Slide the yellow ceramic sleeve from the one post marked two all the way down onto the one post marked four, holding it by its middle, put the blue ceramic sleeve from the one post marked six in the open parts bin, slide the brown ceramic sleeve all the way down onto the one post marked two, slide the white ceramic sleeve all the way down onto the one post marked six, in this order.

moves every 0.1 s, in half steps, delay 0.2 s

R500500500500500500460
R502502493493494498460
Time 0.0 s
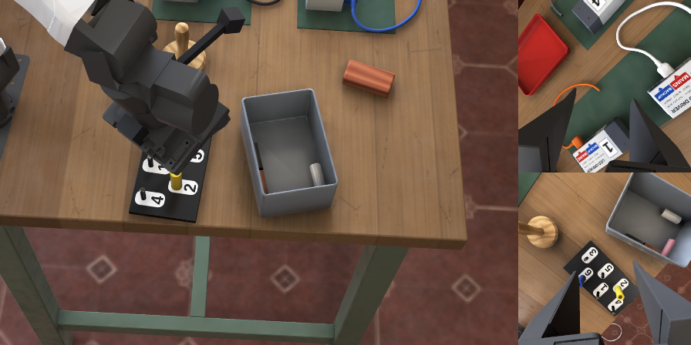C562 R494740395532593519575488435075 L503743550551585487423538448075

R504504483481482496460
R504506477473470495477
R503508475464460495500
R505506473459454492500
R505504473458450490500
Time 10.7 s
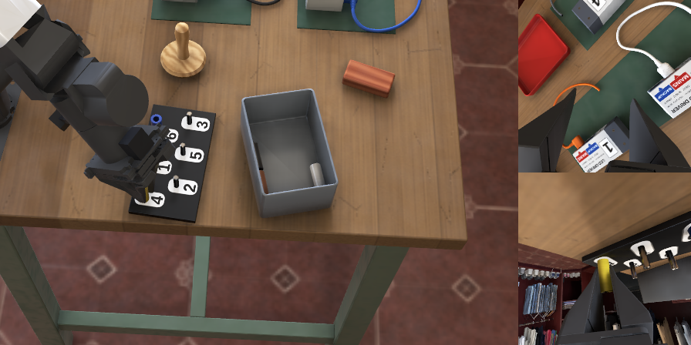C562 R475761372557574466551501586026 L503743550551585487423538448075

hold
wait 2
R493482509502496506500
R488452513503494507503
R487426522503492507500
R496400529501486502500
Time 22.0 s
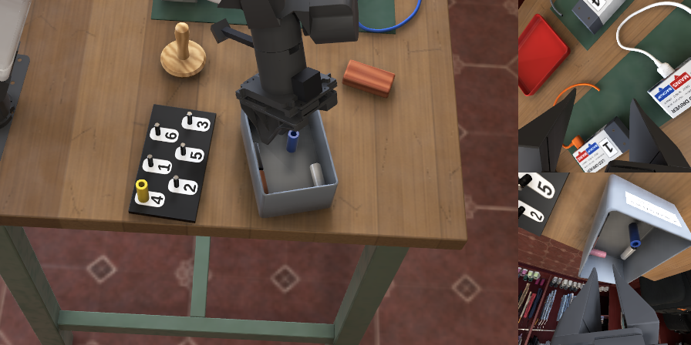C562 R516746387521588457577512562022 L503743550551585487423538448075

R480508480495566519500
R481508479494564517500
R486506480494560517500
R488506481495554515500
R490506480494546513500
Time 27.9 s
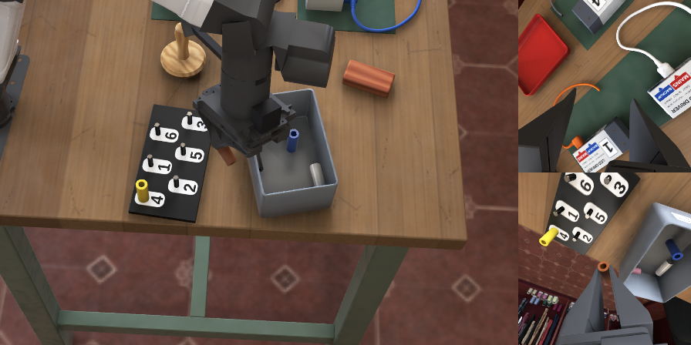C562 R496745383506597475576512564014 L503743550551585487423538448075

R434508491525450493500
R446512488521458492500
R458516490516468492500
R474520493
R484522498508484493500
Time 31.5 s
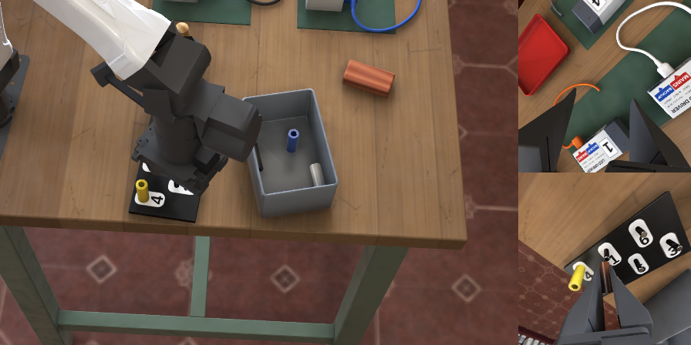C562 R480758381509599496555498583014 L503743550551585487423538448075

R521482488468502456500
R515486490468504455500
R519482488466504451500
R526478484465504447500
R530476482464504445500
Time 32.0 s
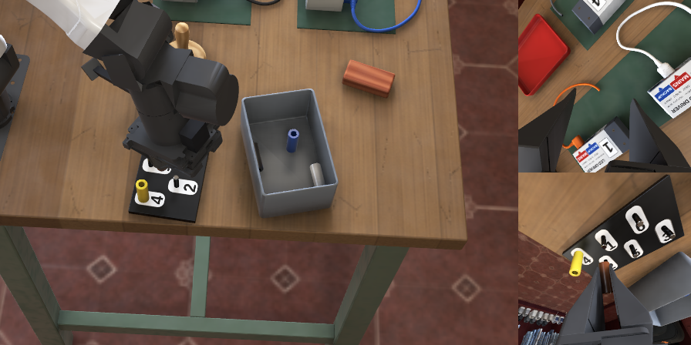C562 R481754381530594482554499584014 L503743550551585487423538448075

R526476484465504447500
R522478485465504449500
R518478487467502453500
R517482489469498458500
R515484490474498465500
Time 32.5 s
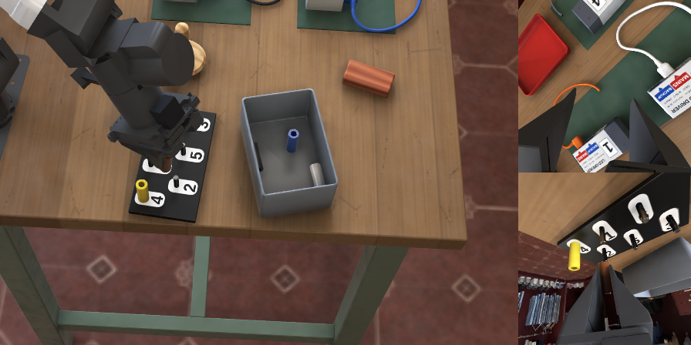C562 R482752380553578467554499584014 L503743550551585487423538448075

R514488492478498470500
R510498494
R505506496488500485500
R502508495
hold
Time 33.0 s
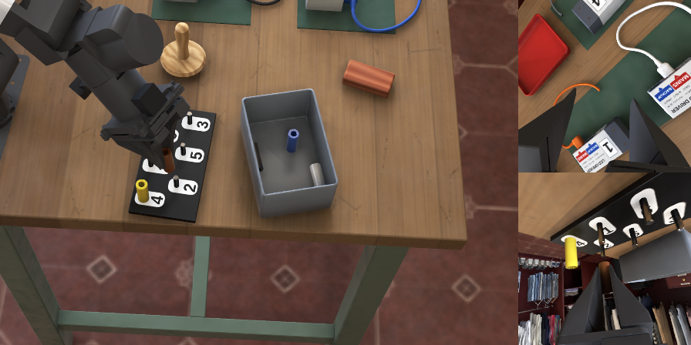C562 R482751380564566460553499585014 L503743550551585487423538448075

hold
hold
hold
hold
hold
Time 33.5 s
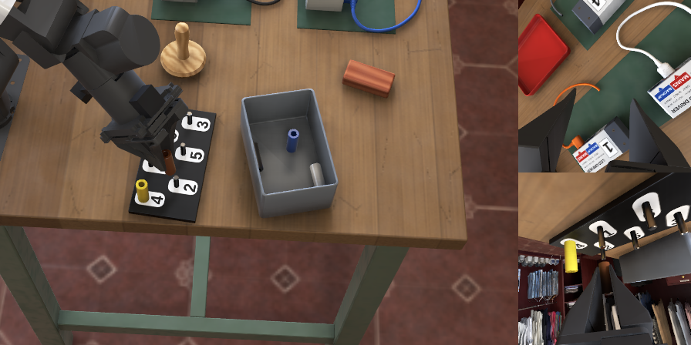C562 R482752380565565460554499584014 L503743550551585487423538448075

R504508499499502498500
R506516498
R507522495
R506528493500500500500
R503526492501498502500
R503520492501498504500
R505510496504498505500
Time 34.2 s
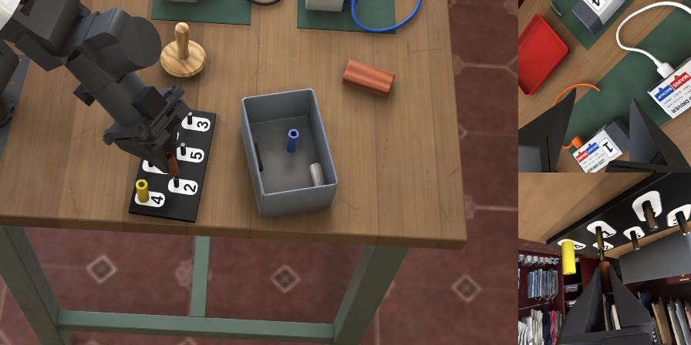C562 R483754379565565459554499584014 L503743550551585487423538448075

R501506497507498512500
R500504500509498514500
R500500500509498514500
R498498501
hold
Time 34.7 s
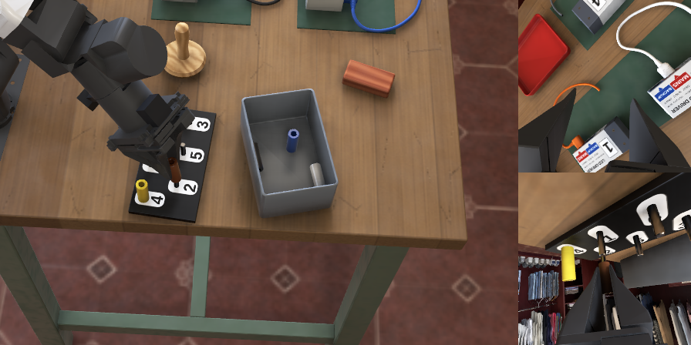C562 R484755378563567460554499584014 L503743550551585487423538448075

hold
R504498500506500504509
R508502499508502505500
R506518500509502507500
R504534500509502507500
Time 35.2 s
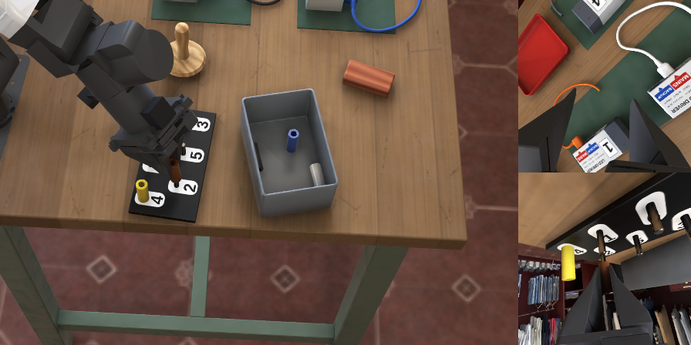C562 R484755378561569461554499584014 L503743550551585487423538448075

R500540500508502505500
R498538501508502505500
R498532501
hold
hold
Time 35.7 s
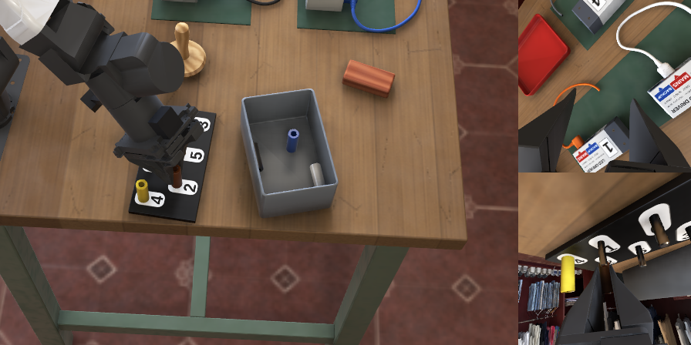C562 R484760378557574464555499584015 L503743550551585487423538448075

hold
R497514503504502500511
hold
hold
hold
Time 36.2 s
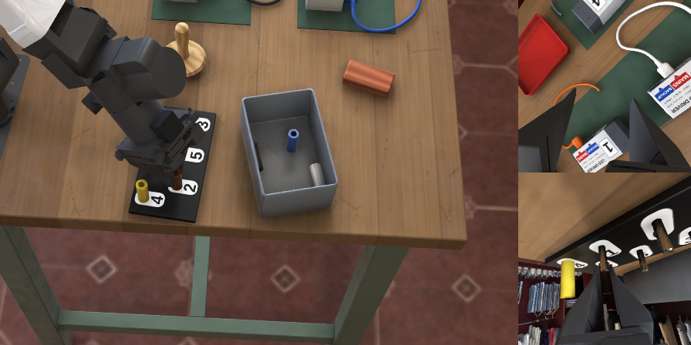C562 R485761378557574464555499584026 L503743550551585487423538448075

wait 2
R484486508504502505500
R473456514503504507497
R475430518503508503500
R487404518504512494500
R512412515507520491500
R526440518515528494500
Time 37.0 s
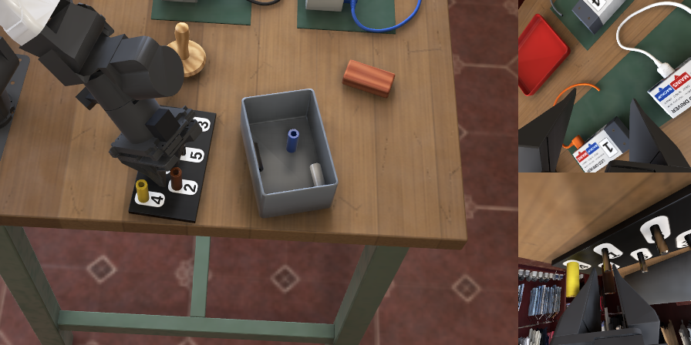C562 R482757380555575464555499583023 L503743550551585487423538448075

R543466522525536497500
R561478524530542499500
R576480525533548496500
R588474524531550492500
R592472523532554490500
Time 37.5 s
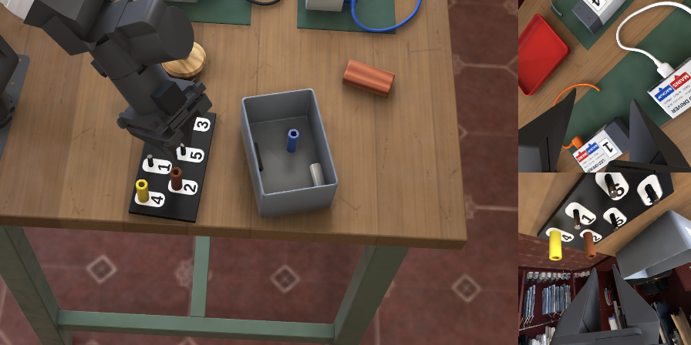C562 R490747383554576464565489575023 L503743550551585487423538448075

R592476523532554490500
R591484521532554490500
R591490519532554490500
R589496520531554492500
R588498518531552492500
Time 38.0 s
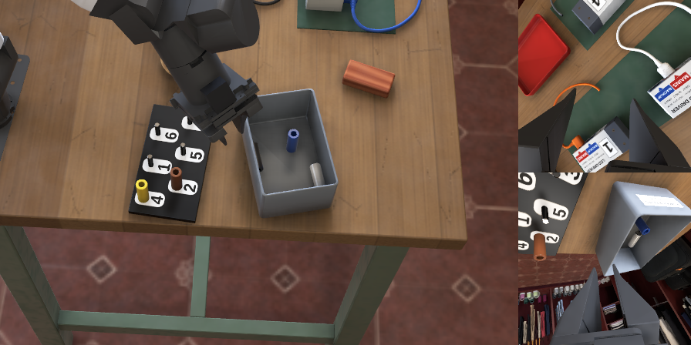C562 R507743386550579464580473553023 L503743550551585487423538448075

R587496516527546492500
R583496515524540491500
R575500512519532488500
R566510509512526487500
R537532507509518495500
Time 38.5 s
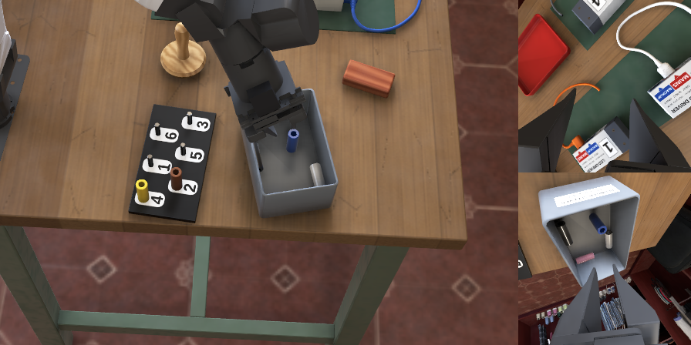C562 R523742389547581466588461527023 L503743550551585487423538448075

R511552506507512502500
R503546503
R497540503
hold
R499526503
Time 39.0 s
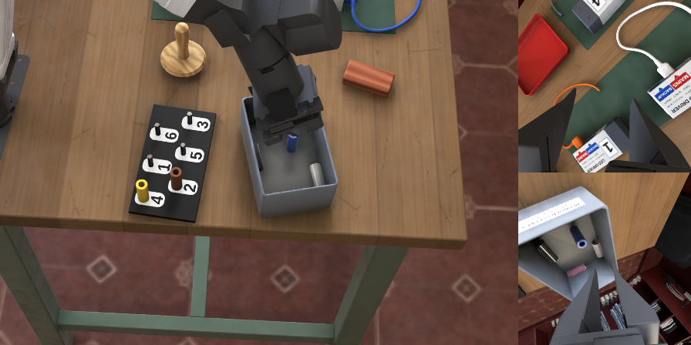C562 R528745390546582466589458518023 L503743550551585487423538448075

hold
hold
hold
hold
R505534492501496502500
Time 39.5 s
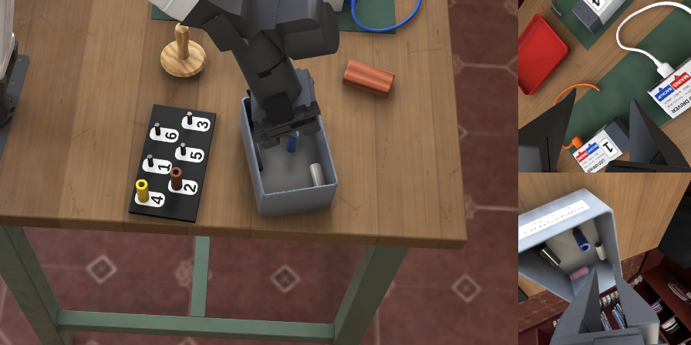C562 R527747390546582466589458518023 L503743550551585487423538448075

R510550481500492500500
R512562474
R509570473501490502500
R507568474
R509558479
R512550487
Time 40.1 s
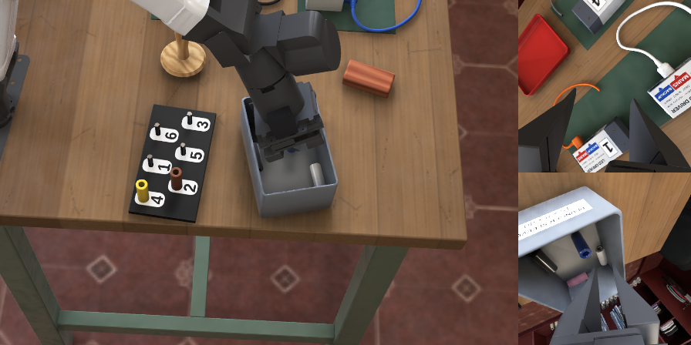C562 R528753386546582467589458519023 L503743550551585487423538448075

R513546489502496499500
R511546489
R506546489
R503546490
R501546491501498504500
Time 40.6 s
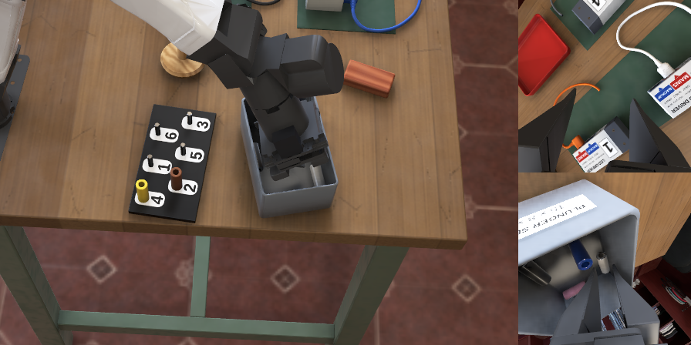C562 R531758384548581468588456520023 L503743550551585487423538448075

R493548488498500507500
R487548483498502511495
R481542484496502517500
R478534487497502520500
R476530494495500526500
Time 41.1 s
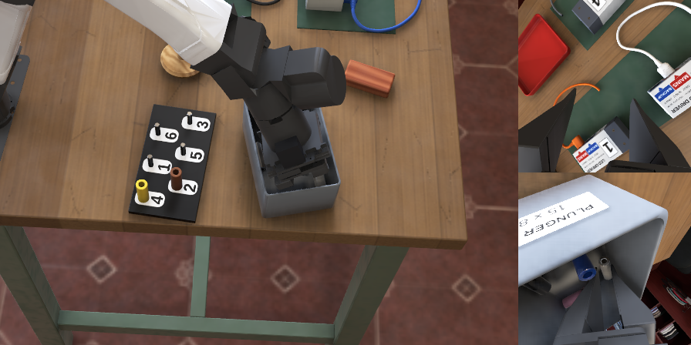C562 R532762383548582467588457520018 L503743550551585487423538448075

R478522500495498526500
R481520501495496526500
hold
R484518498495498519500
hold
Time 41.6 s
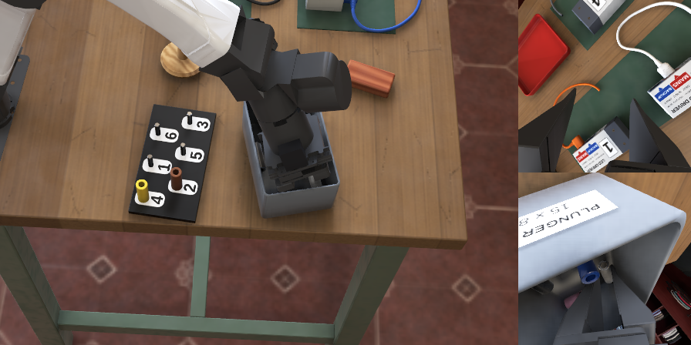C562 R531763383542585467591463521018 L503743550551585487423538448075

hold
hold
hold
R489516500497498510496
hold
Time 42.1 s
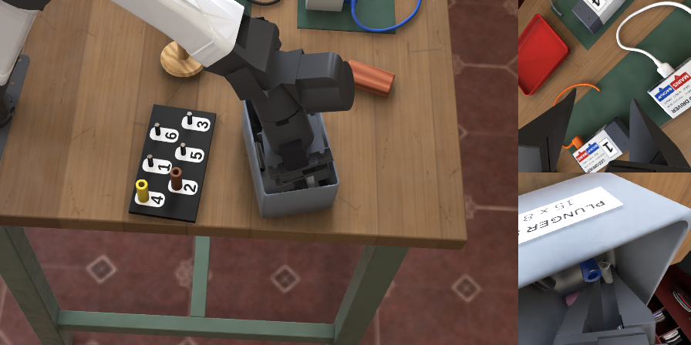C562 R530763383540585466591465521018 L503743550551585487423538448075

R492516501497498510496
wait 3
R491482499501502502500
R485454499505504496500
R471442513506502498500
R456432532504496499500
R463408544500486494500
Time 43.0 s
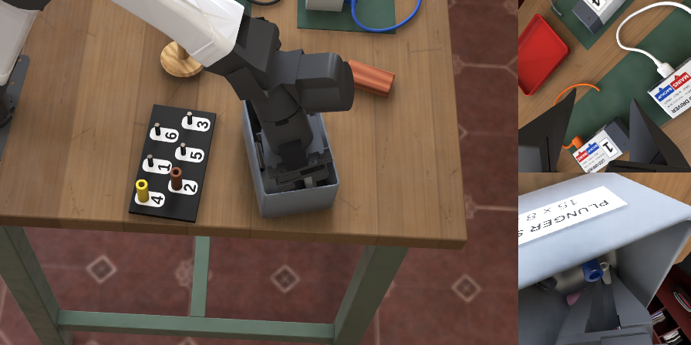C562 R529763383539586466592466520014 L503743550551585487423538448075

R469394548497476493500
R472396551494466496500
R467406547493458503500
R444438532494454513500
R420466520497454520500
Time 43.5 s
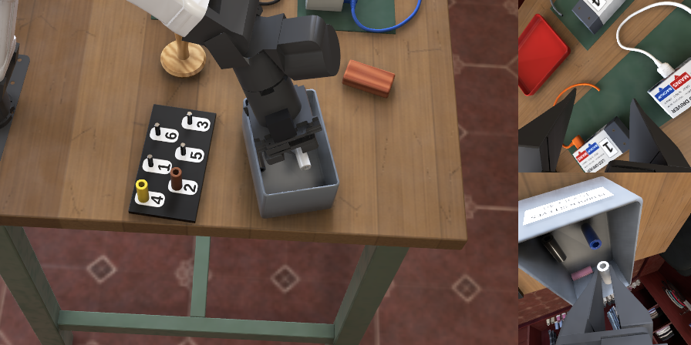C562 R525748388545584468589463528014 L503743550551585487423538448075

R404488517499450526500
R394500519501448530500
R385514518502448533500
R383516519502446533500
R388514521502446533500
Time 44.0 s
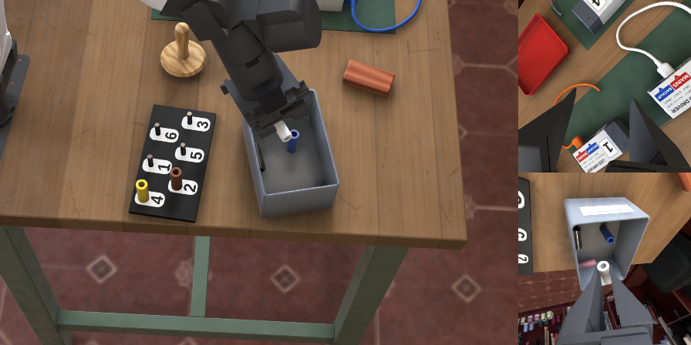C562 R514743391543587477583472549014 L503743550551585487423538448075

R391510522503446531500
R395508523503446531500
R395508523503444529500
R393508528503442531500
R394506530503442531500
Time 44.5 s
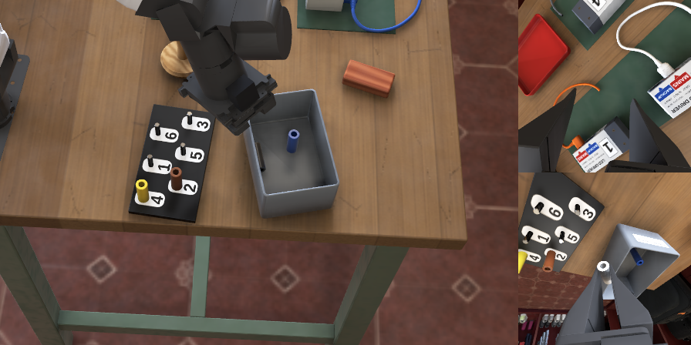C562 R498745395532594488570485570014 L503743550551585487423538448075

R394506530504442528500
R397504529504444528500
R403506526505448524500
R413506525504452522500
R429512521505460518500
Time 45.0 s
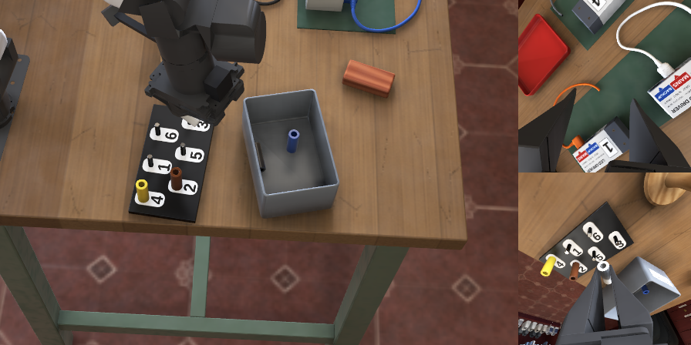C562 R483747398519598496549494587014 L503743550551585487423538448075

R444518517503468514500
R465528514504476509500
R480536510
R492530507
hold
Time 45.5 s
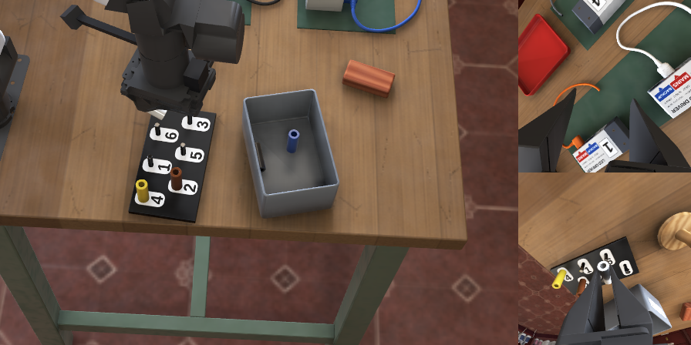C562 R473750400510600499534497594014 L503743550551585487423538448075

hold
R505510507
hold
hold
hold
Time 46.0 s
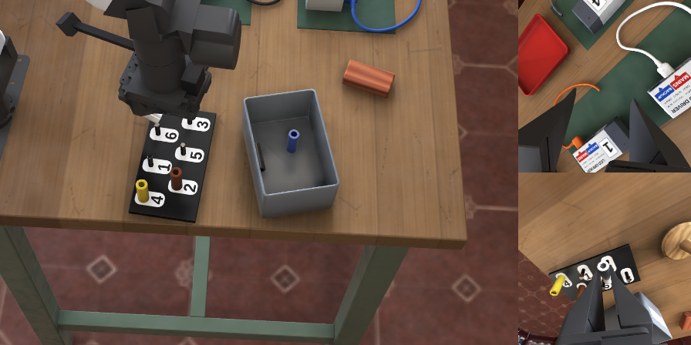C562 R473752400510599500532497595014 L503743550551585487423538448075

R500520504498498501509
R503530503496502501500
R503538503
R503540503
R502540499498502501500
R501538497
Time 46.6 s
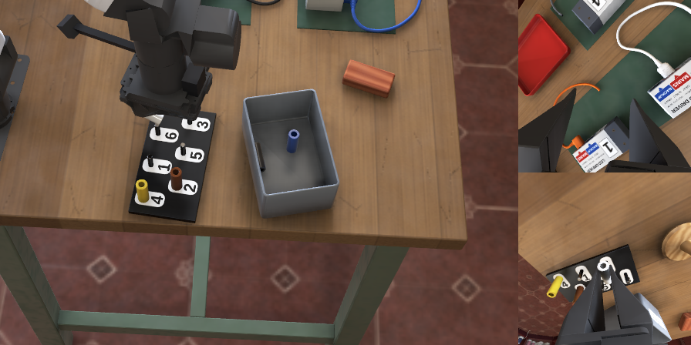C562 R473754401510599499531498595014 L503743550551585487423538448075

R500536494498500501509
R499536487
R501536487499500503509
R504536488
R506534489
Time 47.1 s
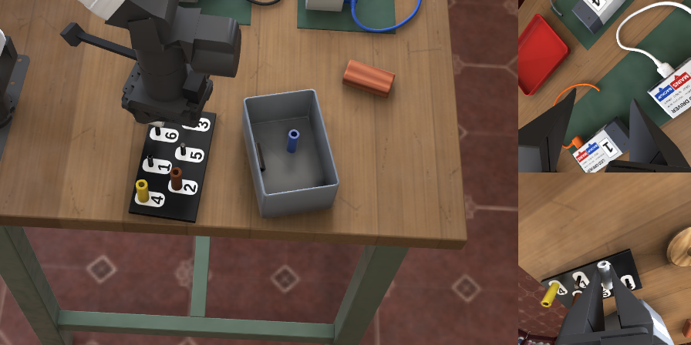C562 R473759400510599499532498595015 L503743550551585487423538448075

R506532489498500501500
hold
hold
hold
hold
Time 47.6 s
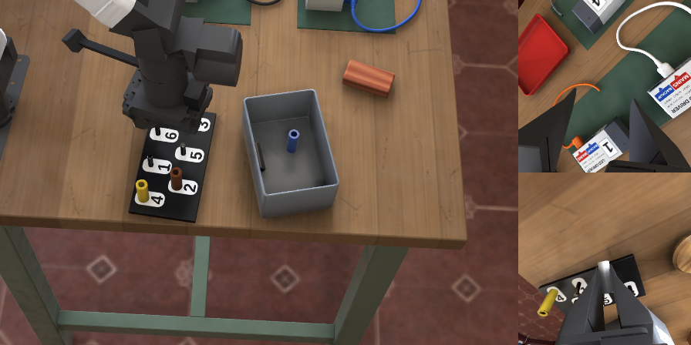C562 R473762400508600499532498595015 L503743550551585487423538448075

hold
R497490499497500499492
R491468505
R498454505496502495500
R507444502493502488500
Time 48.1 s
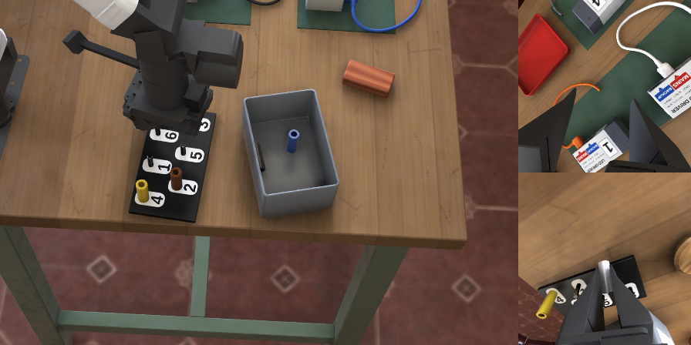C562 R473762400508600499532498595014 L503743550551585487423538448075

R518452495489502476500
R523466493486502465500
R521478492484502457500
R519486493481504451500
R514490492481504450500
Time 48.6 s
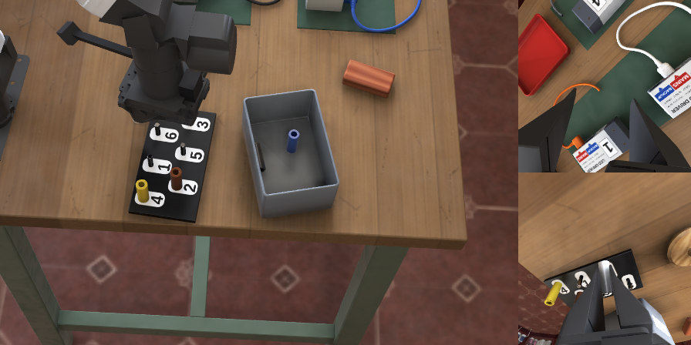C562 R474755400517599496532498595014 L503743550551585487423538448075

R521488492479504446500
R525484493480504441500
R527482492479506440500
R525482493480506441500
R523482493480506443500
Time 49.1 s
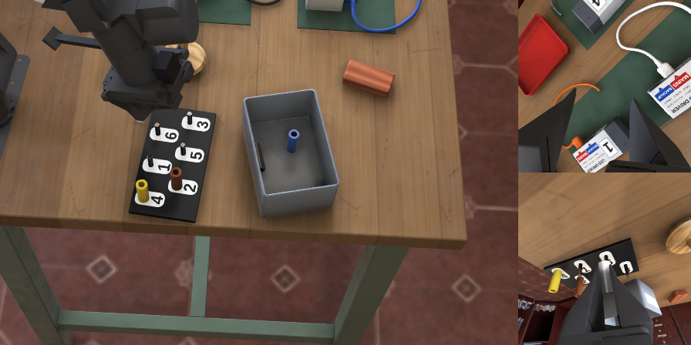C562 R474753400543589487531499595014 L503743550551585487423538448075

R519484495484506446500
R518486495485504450500
R516490496488504457500
R516492496491504465500
R511502496493504475500
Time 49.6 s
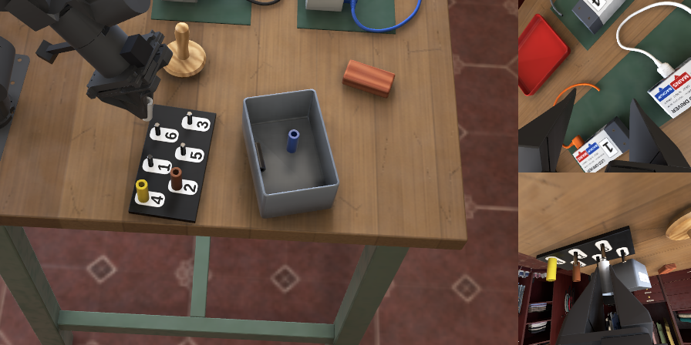C562 R475751400567571479531498595014 L503743550551585487423538448075

R509510495494502485500
R505514496496502491500
hold
hold
hold
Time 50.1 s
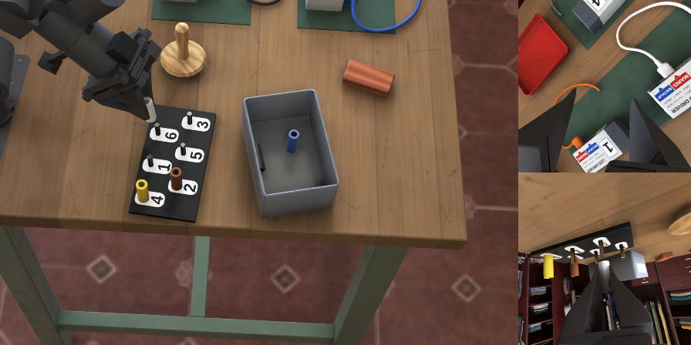C562 R475752400574563477531498595014 L503743550551585487423538448075

hold
hold
hold
R503510497497500499500
R505516496497498499500
R507520495
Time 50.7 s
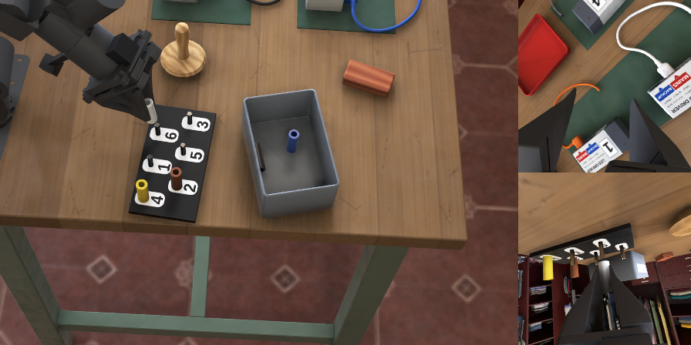C562 R476752400575562477531498595014 L503743550551585487423538448075

R509524496
R508524499498496501500
R508520499501496502500
R507510497500498506500
R501504497502498512500
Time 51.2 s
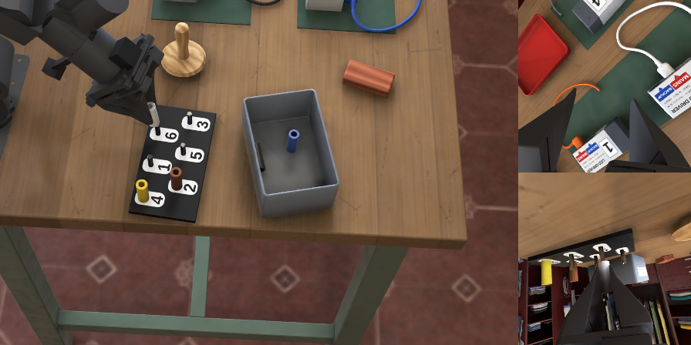C562 R477754400575562477530499595014 L503743550551585487423538448075

R499502498503498514500
hold
R497494499504498509500
hold
hold
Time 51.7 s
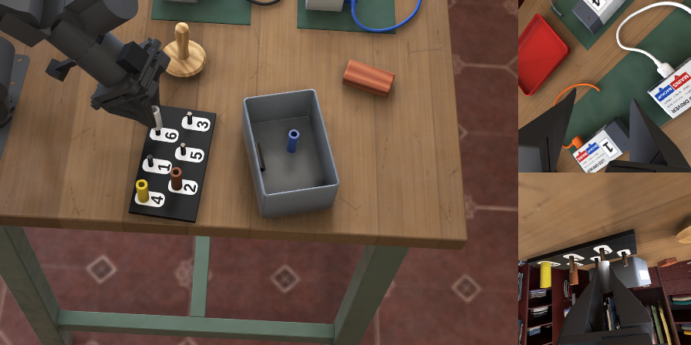C562 R478755399572566477531499595014 L503743550551585487423538448075

R513488499500496500509
R523486500501496497500
R518510497503496503500
R507532497503498507500
R502538499503498507500
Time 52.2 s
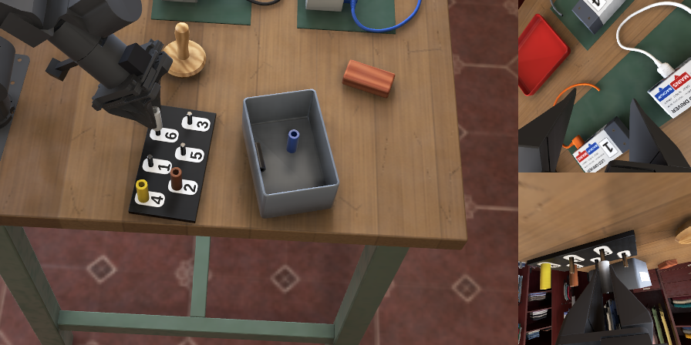C562 R478756399570568478531499595015 L503743550551585487423538448075

R498538501502498506500
R497532499
hold
R497516499
hold
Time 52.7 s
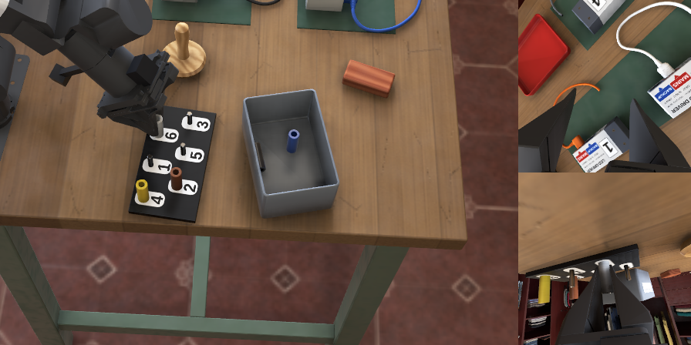C562 R478761399568571479531498595015 L503743550551585487423538448075

hold
R497516499501498502511
hold
hold
hold
hold
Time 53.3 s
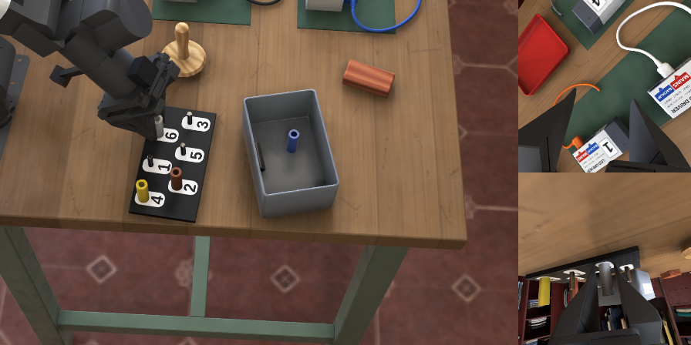C562 R478761399568571480531498595026 L503743550551585487423538448075

hold
R489484504500496506500
R482458509500492511524
R479432508501492513500
R488406507502492510500
R501396504502492512500
R505404502503490520500
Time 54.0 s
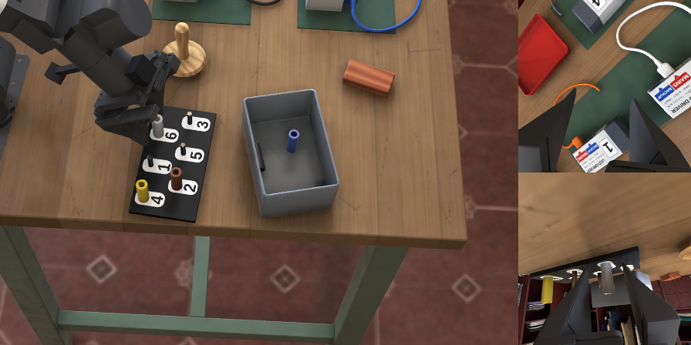C562 R477757399566573481529499596050 L503743550551585487423538448075

R510414498505490524500
R515424494505492524500
R510442494
R503458497
R496478500502494512500
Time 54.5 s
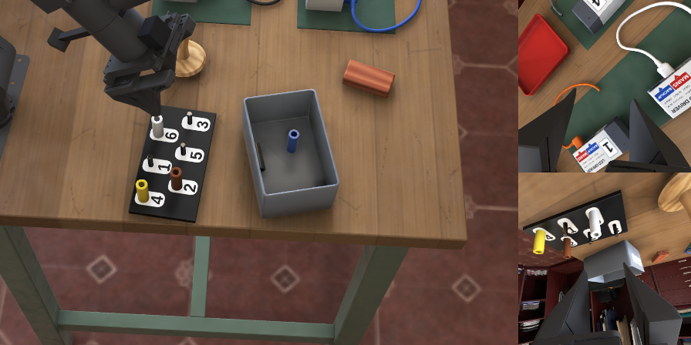C562 R483738399563576483527499596050 L503743550551585487423538448075

hold
hold
hold
hold
hold
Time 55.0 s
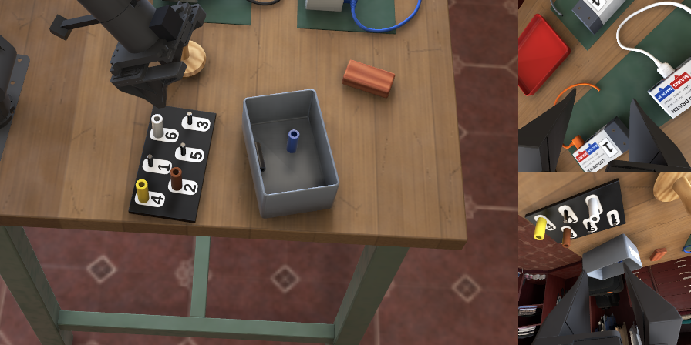C562 R483735398560579485525499597050 L503743550551585487423538448075

hold
hold
hold
hold
hold
